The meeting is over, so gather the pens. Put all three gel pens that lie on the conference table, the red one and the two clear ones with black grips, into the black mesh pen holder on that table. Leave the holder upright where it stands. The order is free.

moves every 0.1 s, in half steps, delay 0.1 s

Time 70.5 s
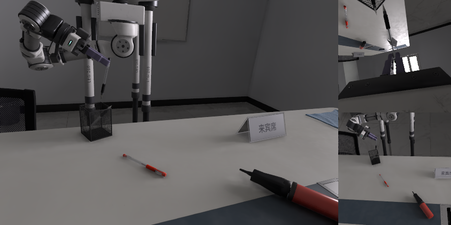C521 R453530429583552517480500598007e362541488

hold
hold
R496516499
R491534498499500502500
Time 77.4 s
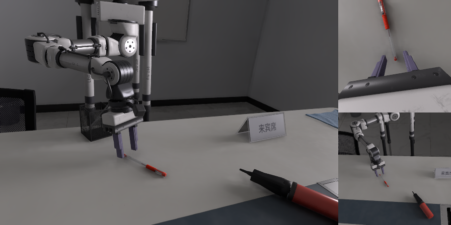C521 R477589388514599490445500416030e392525443

R500512500
R499512502
R499512502
R500510500
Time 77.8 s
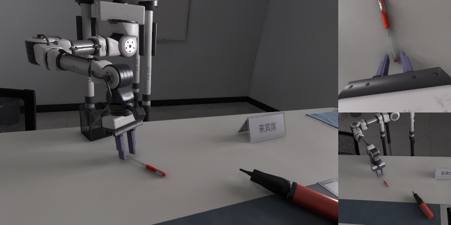C521 R477591388514599490445500416030e392526443

R500508500
R500508500
R500508500
R500508500
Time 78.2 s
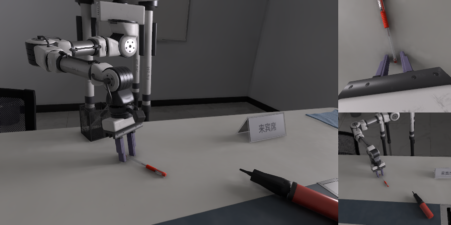C521 R477592388514598490445500416031e392527443

R500500500
hold
hold
hold
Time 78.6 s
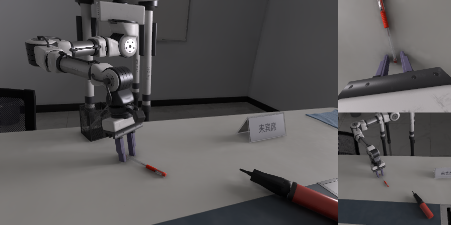C521 R477592388514599490445500416030e392527443

hold
hold
R500500500500500500470
hold
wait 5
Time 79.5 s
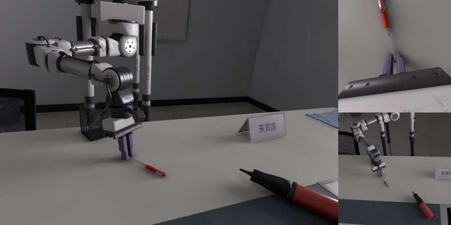C521 R477592388514599490445500416008e392527443

hold
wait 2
R499486502503504502500
R498470503505510504500
R493458505508520509500
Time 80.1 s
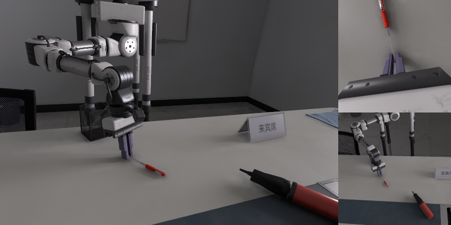C521 R476589388513599492443500418007e392526443

R491458508512528514500
R490460510513532516500
R487462513515534517500
R486460514516534515500e519460489
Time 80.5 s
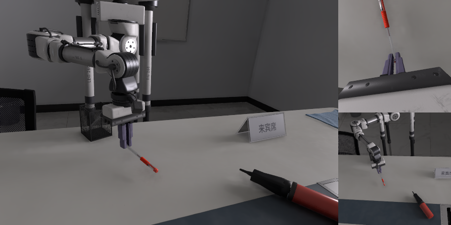C521 R474581390502600498427500432007e396519440

R486460514517534514500
R485460516517534511500
R485460519518534509500
R485458519518534509500
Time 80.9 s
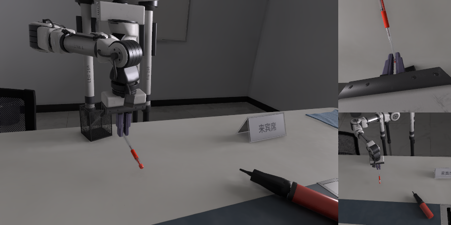C521 R471573394495599511413500451007e399513438

R485458522520534511500
R484458520519534508500e504474501
R483458522521534506500e501464506
R483458522522534505500e500452510
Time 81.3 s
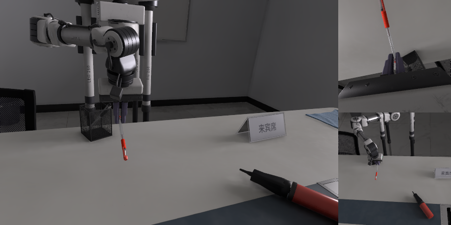C521 R468565398493597525404500473007e400508439

R484458523522534505500e496460512
R484458523520534503500
R484458523522534502500
R483458525520534501500
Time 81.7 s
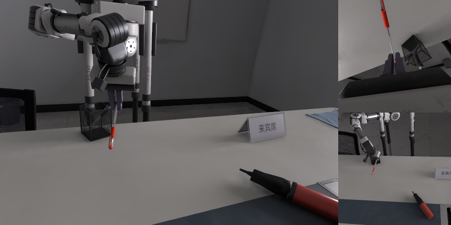C521 R464556402499592540400500497007e398502441

R484458523521534499500
R484458523521534499500
R486460524521534496500
R486462524519534495500e471494523
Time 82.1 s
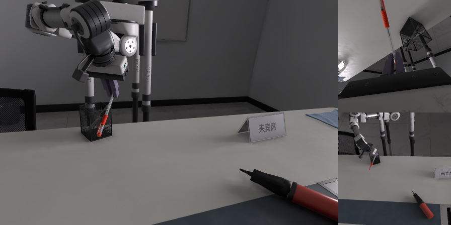C521 R461548407511585552402500521007e394501444

R485462522521534493500e470490528
R487464520521534493500
R487464520520534491500
R487466520520534491500e461516530
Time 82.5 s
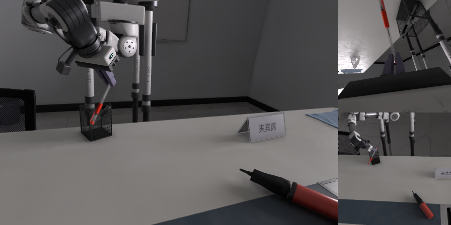C521 R459540412528577558410500543007e387500450

R487468520519534489500e458520533
R489470517517534488500
R489470517517534488500
R489472514516534487500
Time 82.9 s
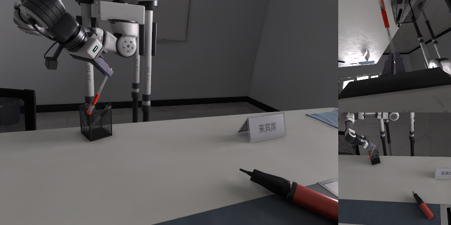C521 R456534415547567558423500564007e379503457

R490474513517534485500
R491478511515534484500e459528549
R491480511514534483500e459544549
R491482508511534483500e461562546
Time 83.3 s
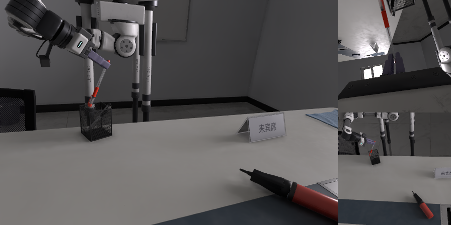C521 R454530418566555550440499580007e371508467

R492484507511534483500e463568550
R493486505509534482500e467574551
R495490503511534480500
R494492501508534481500e479580549
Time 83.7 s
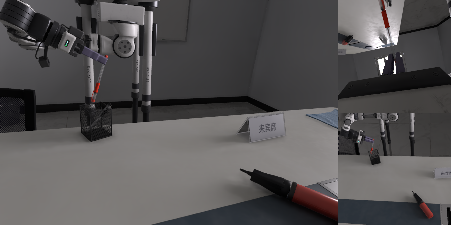C521 R453527419583543536460500592007e364521477

R494496501508534481500e486586547
R494502501505526484500e491580544
R496506499503518490500e498556529
R498506499
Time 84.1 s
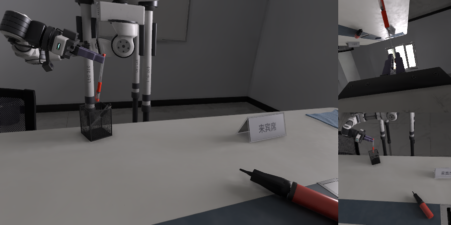C521 R452527419592532521478499598007e362536485

hold
R500502500500500500500
hold
hold
R496516502e503528505
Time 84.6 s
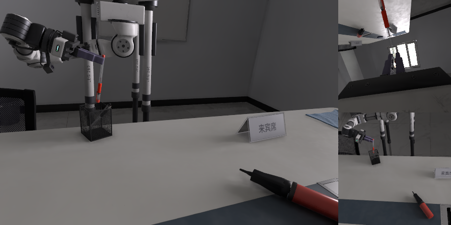C521 R452527419593532520480499598007e362537486

R493534502498502499500e509552507
R490560500e511560511
R487580497
R487592497
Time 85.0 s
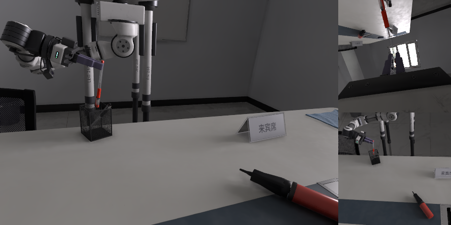C521 R451535419593531519480500598007e364548488

R485592496
R487580497
R488564498
R493546499e503512510
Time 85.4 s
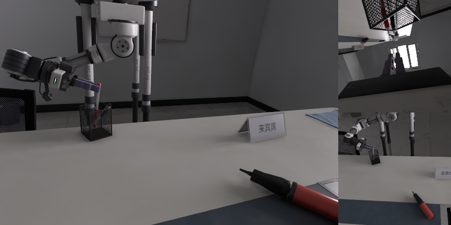C521 R448552418593531519480500598007e367557492

R496532499500500503513e501504506
Re500502503
R500506500
hold
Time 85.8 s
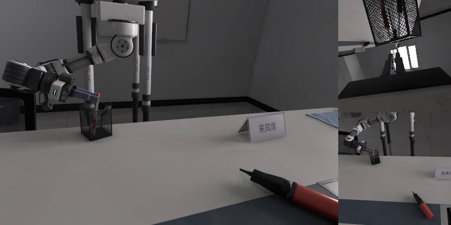C521 R447558418593532519480500598008e367558492

R500500500
hold
hold
hold
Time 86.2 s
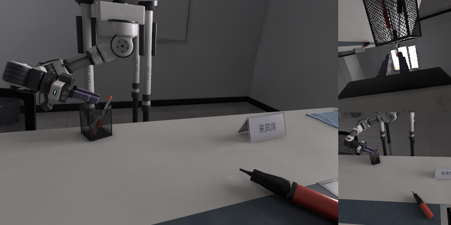C521 R447558418593532519480500598020e367558492

R485484496498500506500
R469466494497500513540
R447448489497500520540
R433438488496500525540e475414490
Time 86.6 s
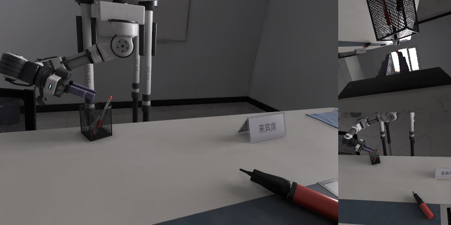C521 R442552417590539518480500598020e364551491

R423432485493500528540e476406491
R424432486495500526540e482410491
R434444486495500522537e489428491
R447456489498500516500
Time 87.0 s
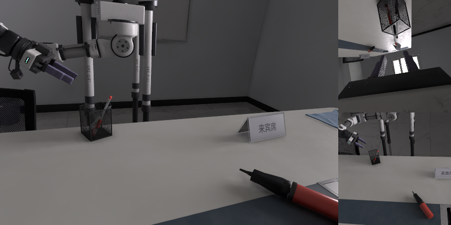C521 R427539414582555516481500598061e361534489

R469474494
hold
hold
hold
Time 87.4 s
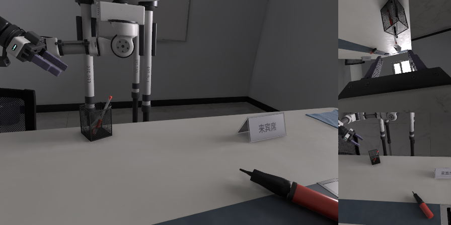C521 R423536413580558516480500598070e360530489

hold
hold
hold
hold
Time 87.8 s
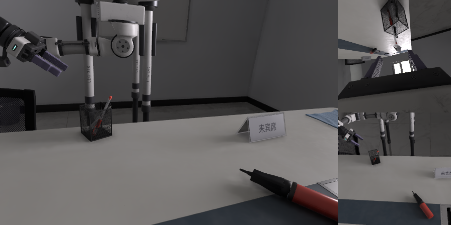C521 R423536413580558516480500598070e360530489

hold
hold
hold
hold
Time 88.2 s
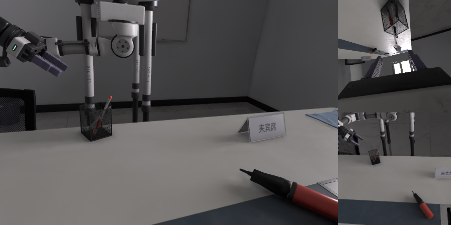C521 R423536413580558516480500598070e360530489

done
